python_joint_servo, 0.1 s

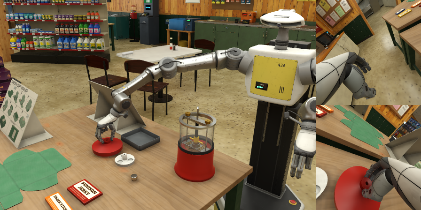R joints 66 63 -104 35 -67 28 -161, 740 -642 65, -1 0 -100, 84 -54 -1, 31, tips 14 25 134, 26 72 136, 7 72 135, -11 46 60. L joints 42 63 -47 130 37 -89 77, 600 271 205, 0 1 -100, -98 -17 0, 56, tips 13 -15 134, 26 -87 135, 7 -87 135, -11 -43 72. Torso joints 681. Base. Camera 1569 411 794, -72 -59 -37, -64 77 0
right.servo_j([1.144, 1.102, -1.807, 0.608, -1.169, 0.496, -2.811])
right.gripper.move(0.031)
right.move_thumb(0.014, 0.025, 0.134)
right.move_index(0.026, 0.072, 0.136)
right.move_middle(0.007, 0.072, 0.135)
right.move_ring(-0.011, 0.046, 0.060)
left.servo_j([0.734, 1.096, -0.823, 2.265, 0.652, -1.548, 1.346])
left.gripper.move(0.056)
left.move_thumb(0.013, -0.015, 0.134)
left.move_index(0.026, -0.087, 0.135)
left.move_middle(0.007, -0.087, 0.135)
left.move_ring(-0.011, -0.043, 0.072)
torso.move(0.681)
base.move(0.000, 0.000, 0.000)

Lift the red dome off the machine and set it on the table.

right.servo_j([1.120, 1.078, -1.799, 0.582, -1.164, 0.475, -2.815])
right.gripper.move(0.016)
right.move_thumb(0.017, 0.053, 0.125)
right.move_index(0.024, 0.057, 0.131)
right.move_middle(0.007, 0.059, 0.130)
right.move_ring(-0.011, 0.045, 0.061)
left.move_index(0.026, -0.086, 0.135)
left.move_ring(-0.011, -0.044, 0.071)
